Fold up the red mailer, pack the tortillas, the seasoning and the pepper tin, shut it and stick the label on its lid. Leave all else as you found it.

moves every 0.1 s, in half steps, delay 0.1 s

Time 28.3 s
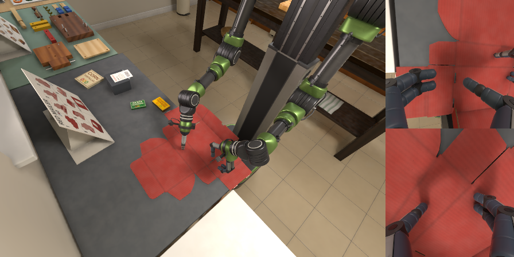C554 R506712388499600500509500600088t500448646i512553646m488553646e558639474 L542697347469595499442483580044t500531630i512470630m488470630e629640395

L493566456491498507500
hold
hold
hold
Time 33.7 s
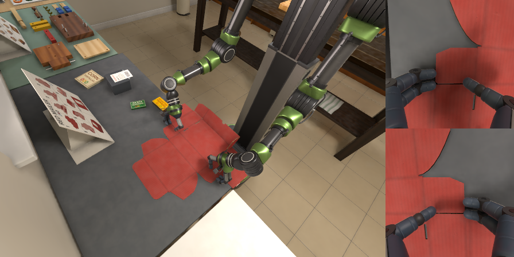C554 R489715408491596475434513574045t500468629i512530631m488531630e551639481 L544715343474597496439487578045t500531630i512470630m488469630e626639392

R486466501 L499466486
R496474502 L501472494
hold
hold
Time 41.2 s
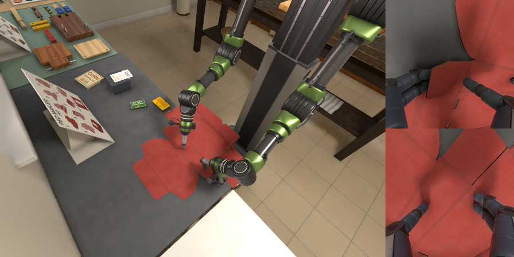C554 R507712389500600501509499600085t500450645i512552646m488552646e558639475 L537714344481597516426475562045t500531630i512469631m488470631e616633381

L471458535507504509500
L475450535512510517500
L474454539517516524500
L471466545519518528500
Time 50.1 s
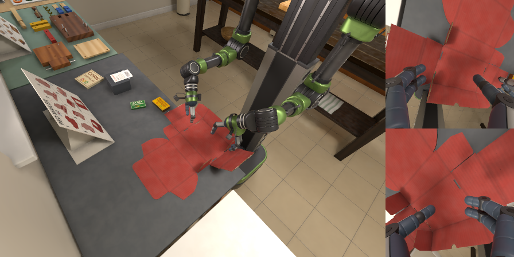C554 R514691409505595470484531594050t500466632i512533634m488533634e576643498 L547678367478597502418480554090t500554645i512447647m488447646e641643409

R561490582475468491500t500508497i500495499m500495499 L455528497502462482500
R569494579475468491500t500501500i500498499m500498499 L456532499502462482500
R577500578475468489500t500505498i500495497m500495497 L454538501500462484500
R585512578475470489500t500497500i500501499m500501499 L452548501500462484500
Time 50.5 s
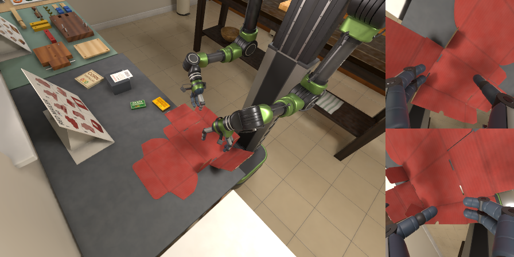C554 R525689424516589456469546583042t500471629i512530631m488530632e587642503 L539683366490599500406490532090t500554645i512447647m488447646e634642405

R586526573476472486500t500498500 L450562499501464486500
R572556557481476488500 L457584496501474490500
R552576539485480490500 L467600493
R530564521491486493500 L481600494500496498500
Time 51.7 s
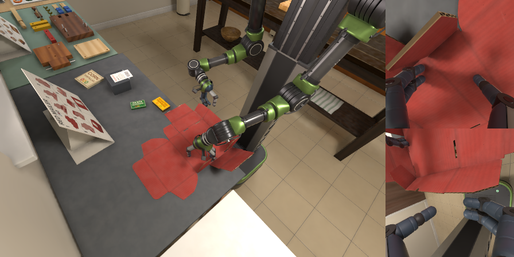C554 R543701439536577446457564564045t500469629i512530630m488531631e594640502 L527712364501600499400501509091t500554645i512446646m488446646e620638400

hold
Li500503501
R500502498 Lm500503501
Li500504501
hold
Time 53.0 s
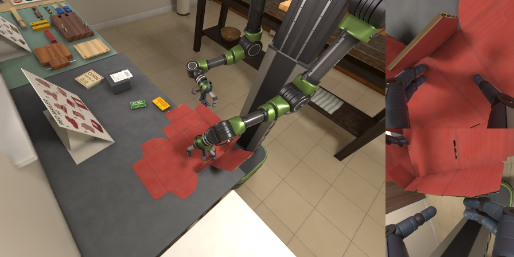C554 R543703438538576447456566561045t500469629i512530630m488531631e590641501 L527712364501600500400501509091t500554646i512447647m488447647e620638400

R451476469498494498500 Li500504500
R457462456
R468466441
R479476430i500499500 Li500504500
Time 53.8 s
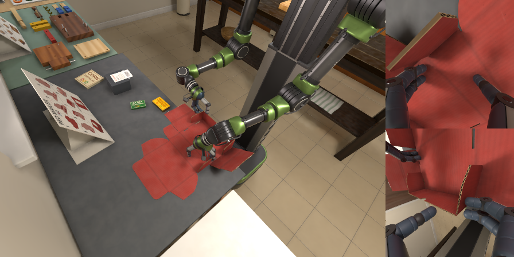C554 R532699420541576450452565559046t500469629i512533631m488532630e574643496 L527712364501600499400501509089t500554646i512449646m488446647e620639400

R549534453511502511500m500495500 Li500501501
R564538477i500500501m500495500 Lm500506501
R554530496i500501500m500496500
R533518505500500500500i500501500m500497500 Lt500502499i500500501
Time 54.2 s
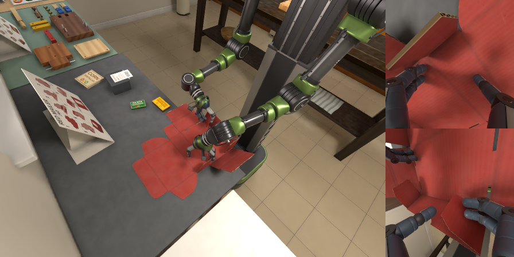C554 R539704411536582455448557563044t500469629i512529630m488531631e575643497 L527712364501600499400501510090t500554646i512449647m488446647e620639400

R494494505 Lm500506500
R455466509 Li500499500
R434452523504500504500 Lt500501500i500498500m500506500
R439456547513500511500m500501500
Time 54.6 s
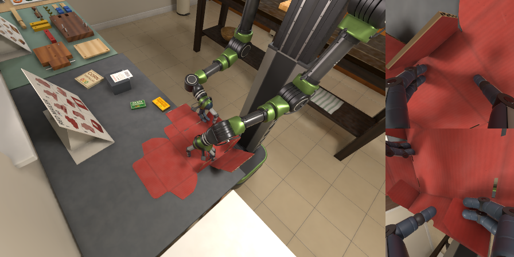C554 R540704412536582455448557563043t500469629i512530630m488528630e576643498 L527712364501600499400501510089t500554645i512449647m488447646e620638400

R444462544520500514500m500502500 Lt500501501i500498501m500506501
R431458515518500514500 Li500498501
R408464483515500512500 Li500497501
R390482469515500510500
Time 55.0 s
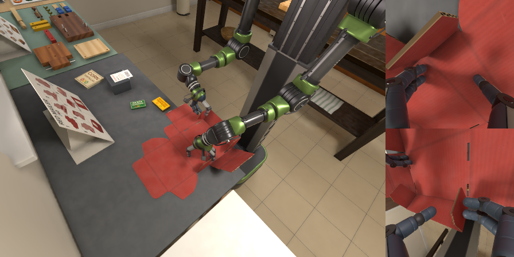C554 R528696419530588463445548568044t500469629i512530630m488530630e574643496 L527712364501600499400501510089t500554645i512449646m488447646e620639400

R384506472515500510500 Li500496501
R385522476515500512500
R387536480513500513500 Li500496500m500506501
R393546477513500513500
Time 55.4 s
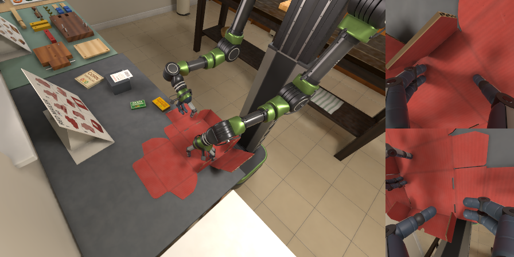C554 R508696414524593471442538572044t500469629i512530630m488530630e558641487 L527712364501600499400501510089t500553646i512448647m488447646e620639400

R401560476513500511500 Li500496500
R413574475511500509500
R436566481507500507500 Lt500503500i500495500
R465540490 Li500495501
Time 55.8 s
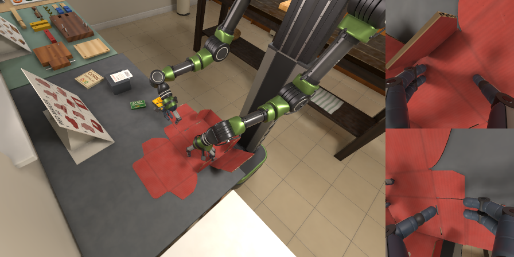C554 R489706410519596478439529574044t500469629i512530630m488530630e540634476 L527712364500600499400501510089t500553646i512448647m488447646e620639400

hold
hold
Li500495500m500505501
Lt500503500i500494500
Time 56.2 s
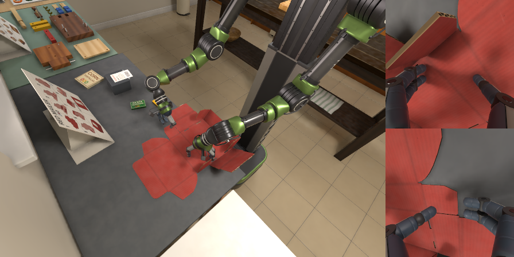C554 R484711408517596479439527575044t500469629i512530630m488530630e534631473 L527712364501600499400501509089t500554646i512448647m488448647e620639400

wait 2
R502500498
hold
Li500493500
Lm500504501
hold
Lt500503499i500493499
R502500500
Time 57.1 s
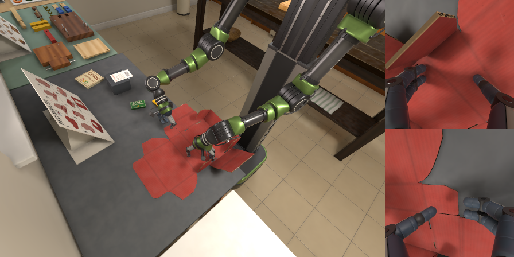C554 R485711408517596479439527575044t500469629i512530630m488530630e534631473 L527712364501600499400501509089t500554646i512448647m488447647e620639400

R504506502502502500500 Li500493499
R508514501 Lt500502500i500499500
R510518501500504500500 Li500504500
R510518501 Li500505501m500503502
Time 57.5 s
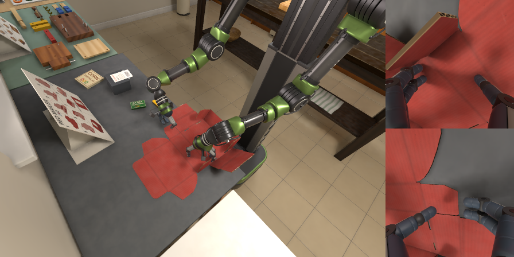C554 R485713408517597480440526575044t500469629i512530630m488530630e534631473 L527712364501600500400501509094t500556645i512442646m488448646e620638400

R510514499 Lt500501501
R508508495 Lt500500501i500502500m500502502
R507502491 Li500502500
R509502489 Li500502500
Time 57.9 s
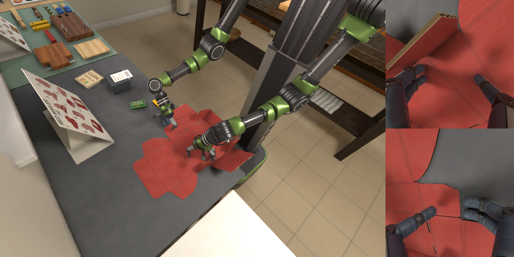C554 R487715408516596479440526576044t500469629i512530630m488530630e535632473 L527712364501600500400501509091t500555646i512446647m488448647e620638400

R511502489 Li500501500m500502501
R509500489i500501501m500501501 Lt500499500
R507494491500500500500 Lm500501501
R506488495
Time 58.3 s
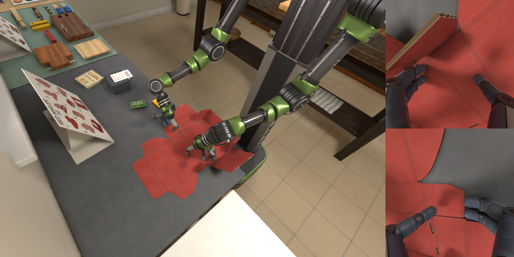C554 R488715406516597479440526576045t500469629i512531631m488531631e536632473 L527712364501600500400501509091t500555646i512447647m488448647e620638400

R506482495
R506476495
R507470493i500498499m500498499
R507466491i500497499m500497499
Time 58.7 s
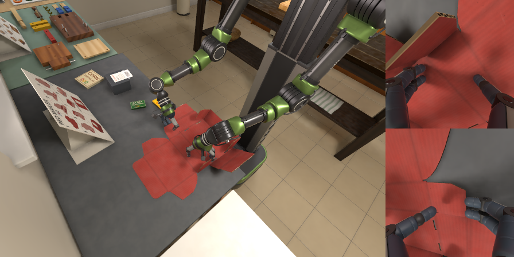C554 R488712406516597479440526576047t500469629i512533632m488533632e538633474 L526712364501600500400501509091t500554645i512446646m488447646e620639400

R511466489m500496499
R513466487i500496499
R514468482m500495499
R516470480i500495499
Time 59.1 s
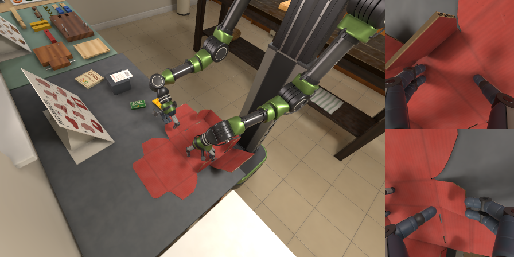C554 R489705404516597479441526576047t500469629i512533631m488533631e540634474 L527712364501600499400501509091t500554645i512446646m488447646e620638400

R520472478m500494499 Lt500499500
R516476480500502500500
R496488500500516500500i500496499m500495499 Li500502500
R474504525500530500500
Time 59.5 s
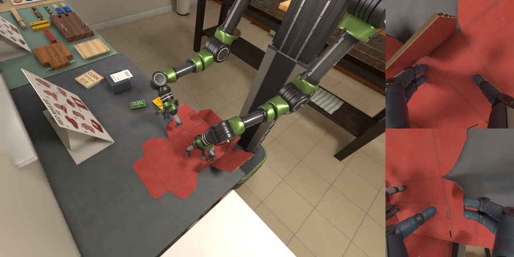C554 R492700401515597480441525577044t500469629i512529630m488530630e542635474 L527712364501600499400501509091t500555645i512446646m488447646e620638400

R464526538500530498500i500501500m500499500
R466544538500520500500i500502501m500502501
R480564524m500503501 Lt500498501i500501501
R491570511i500502501
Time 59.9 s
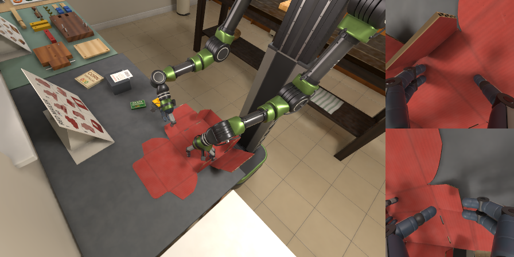C554 R486706407513597477454526585043t500469629i512529630m488528630e543636478 L527712364501600500400501509090t500555645i512447646m488447646e620638400

R498550502i500501500
hold
Lm500501501
R502500500
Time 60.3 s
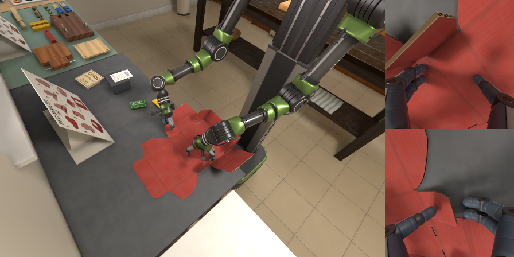C554 R485714408512597478454526585044t500469629i512530631m488530631e540635476 L526712364501600499400501509090t500554646i512447647m488447647e620638400

hold
R504500496
R514500480
R524500463
R535498450
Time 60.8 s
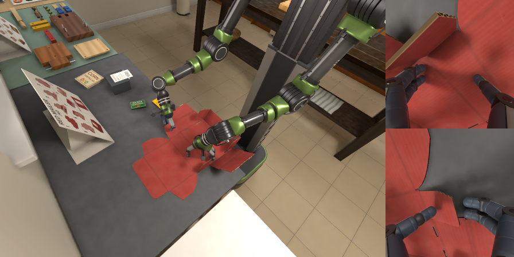C554 R486714406512597478454525585044t500469629i512530631m488530631e540635476 L526712364501600499400501509090t500554646i512447647m488447647e620638400

R541494447498500500500
R536476456494498497500
R529458467489496493500
R527448469481492492500
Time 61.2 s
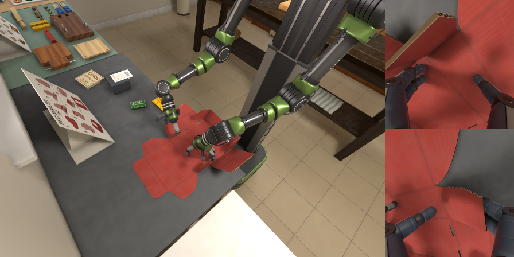C554 R493712398513596476454527584045t500469629i512530631m488531631e543635474 L526712364501600499400501509090t500554646i512447647m488447647e620638400

R533452466473486489500
R538466462467482489500
R540480460465480490500 Li500501500
R542498455467480491500m500498499 Lt500498500
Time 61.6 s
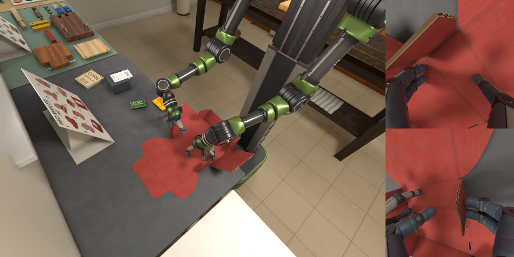C554 R499704391522590462449544574045t500469629i512530631m488532631e544636475 L526712364501600499400501509090t500554646i512447647m488447647e620638400

R542514455469484495500
R538536460480490498500m500497499
R531546469488496501500
R518536480 Li500502500
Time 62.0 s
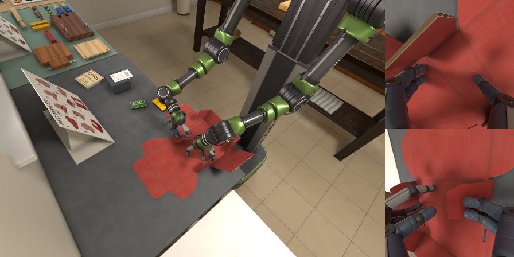C554 R506707384528582450445557561044t500469629i512530631m488530630e541634471 L526712364501600499400501509090t500554645i512447647m488447647e620638400

R507514493
R491484513504500500500
R477460531510500497500m500501501
R463446546519502504500m500502501
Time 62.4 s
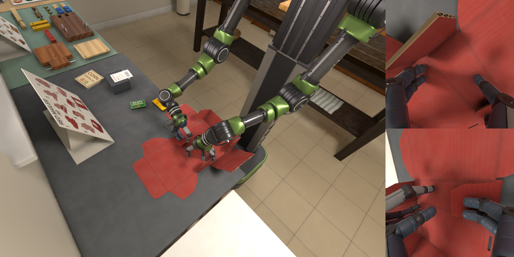C554 R506708383528582450444556561044t500469629i512530631m488529630e540633469 L526712364501600500400501509090t500554645i512447646m488447647e620638400

R459446553523502512500m500502501
R472436539523504524500
R489424527517504528500
R516430541510510515500
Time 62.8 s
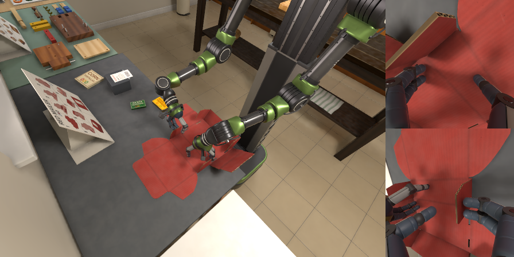C554 R499697391519590461441542569044t500469629i512530631m488530631e545636475 L526712364501600500400501509090t500554645i512447646m488447646e620638400

R537450568502514498500
R548472592498520484500
R549484603500524480500
R547496606502528480500 Li500501501
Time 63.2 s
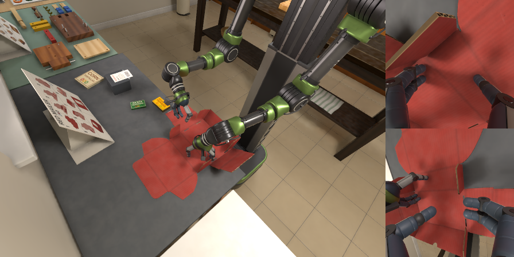C554 R505689404516591461448541575045t500469629i512530631m488530631e557641485 L526712364501600500400501509090t500554645i512447646m488447646e620638400

R547504606504530479500 Lt500498501
R545512602506532481500
R540518598506534481500
R534524593506536481500 Lm500502501
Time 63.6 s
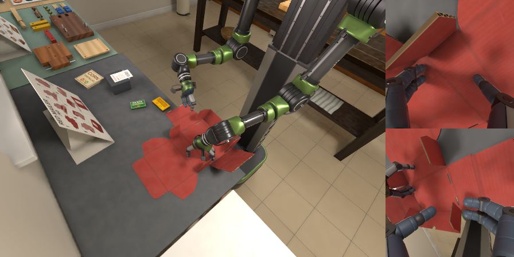C554 R513689423519590460469544584045t500469629i512530631m488530631e573643496 L526712364501600499400501509090t500554646i512447647m488447647e620638400

R529528587506536483500
R524542580508536485500
R519556570509536487500
R516578561509536489500
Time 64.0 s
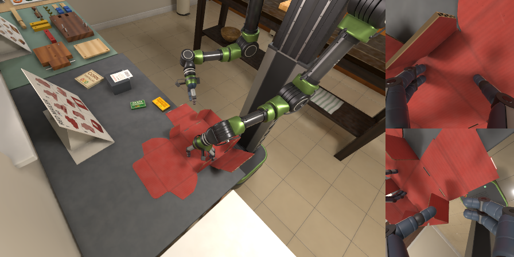C554 R518695439519589459493543590045t500469629i512530631m488530631e587642500 L527712364501600499400501509090t500554646i512447647m488447647e620638400

R511586551509534491500 Li500500501
R508566533508522495500 Li500499500
Li500499500m500501501
Lt500497500
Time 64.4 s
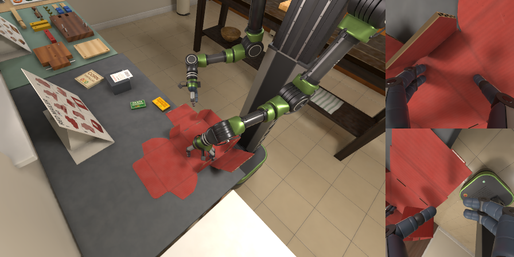C554 R519708447517590459512539591045t500469629i512530631m488530631e594641499 L527712364501600499400501509090t500554646i512447647m488447647e620638400

hold
hold
R500526498
R496550498
R485554492 Lt500498500
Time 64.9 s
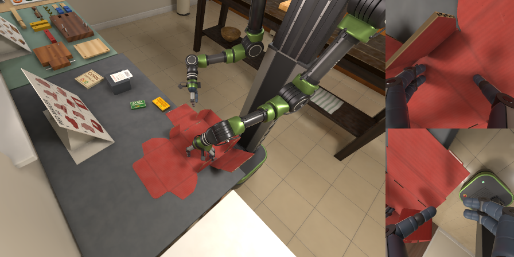C554 R519710448516590460512539592045t500469629i512530631m488530631e594641499 L526712364501600499400501509090t500554645i512447647m488447647e619638400

R472540485
R461520476 Lm500502501
R459502472
R471474477
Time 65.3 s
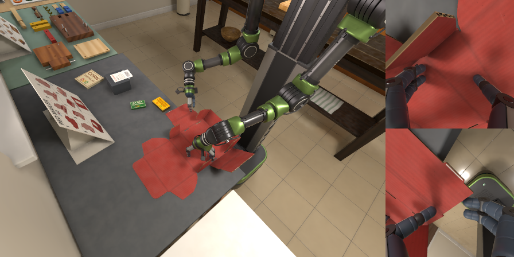C554 R515718445516590460512539591045t500469629i512530631m488530631e586642498 L526712364501600499400501509090t500554645i512447647m488447647e619638400

R486446483498498502500 Lt500498501
R503430488494494505500
R513424487491488507500
R520428484487480509500
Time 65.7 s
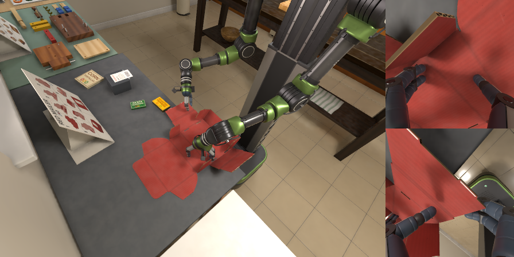C554 R511711442516590459510540591045t500469629i512530631m488532631e585642498 L526712364501600499400501509090t500554645i512447647m488447647e619638400

R524430481483474514500m500498499
R530436481482470516500m500497499
R532442479482466516500
R532452479482466518500
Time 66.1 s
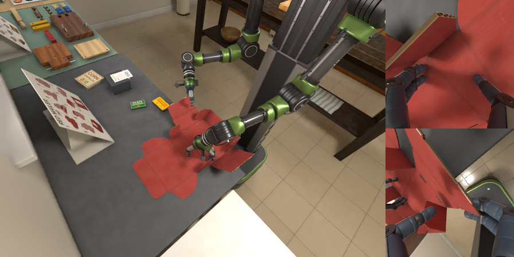C554 R516698439515587453494548587045t500469629i512531631m488532631e589642499 L526712364501600499400501509090t500554646i512447647m488447647e620638400

R532458479482464518500m500499500
R532464481484464520500m500501500
R534468478486464520500m500501500
R534472476488464521500i500498499
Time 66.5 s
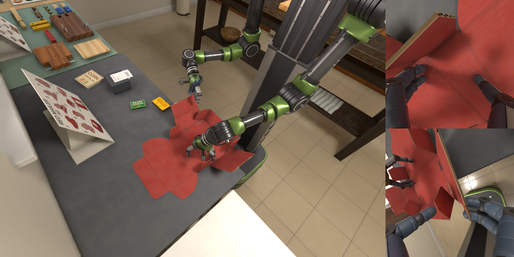C554 R521690435516583447469555578045t500469629i512532631m488530630e589641500 L526712364501600499400501509090t500554646i512447647m488447647e620638400

R536474474488464521500
R541474468486468524500 Lm500503501
R544474461486472524500
R547478451490480519500i500498499
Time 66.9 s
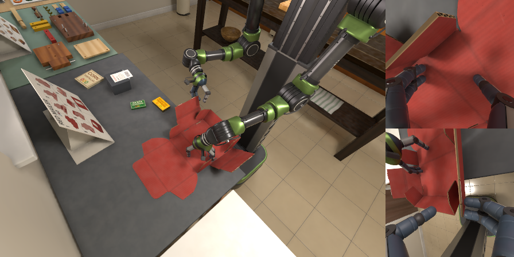C554 R527685430516582444446554564045t500469629i512531631m488530630e590641502 L526712364501600499400501509090t500554646i512447647m488447647e620638400

R549484445493488515500
R548498443i500498500 Lt500498500
R545508445496498502500i500498500
R530510463
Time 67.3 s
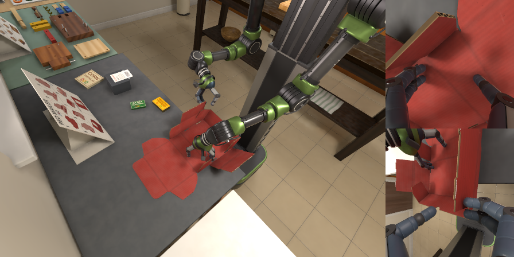C554 R536682421513580442435551556045t500469629i512531630m488530630e591640506 L526712364501600499400501509090t500554646i512447647m488447647e620638400

R512504485500500500500 Li500499500
R491488511510504503500
R473470531523508508500
R466450540529508509500
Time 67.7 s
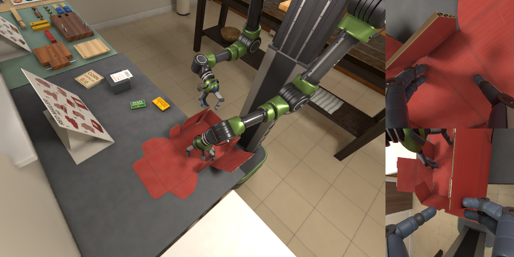C554 R539683417513581443435550557044t500469629i512530630m488530630e591640508 L526712364501600499400501509090t500554645i512447647m488447646e619638400

R468440538527508507500 L510516503
R478454524519506504500i500500501 L512502503500502502500
R491476511 L516486502
R498492504502500502500i500501500 L516470502500504502500t500498501
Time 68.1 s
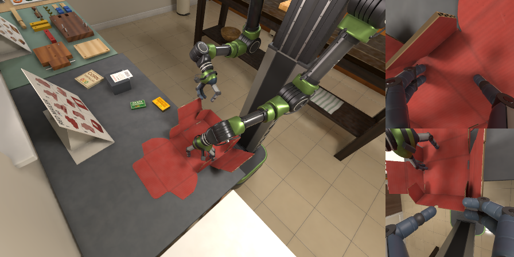C554 R533674424506589456436537567044t500469629i512529630m488530630e590641507 L527712364501600499400501509090t500554645i512447647m488448647e620639400

L512458501t500501500m500499500
L508468501m500498499
R504500502
L502496502
